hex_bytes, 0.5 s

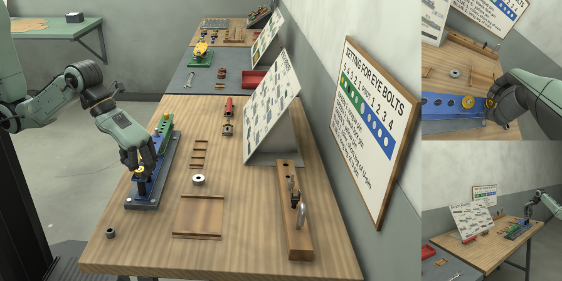R -197 511 739, -1 100 1, 84 1 -55, 25, tips 19 38 149, 30 82 150, 8 81 150, -13 48 80. Base. Camera 626, -1 50 86, 100 1 0

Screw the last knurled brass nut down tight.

800800800800800800F588369BD7367E07137BA7F171179A8017F97B8800800800
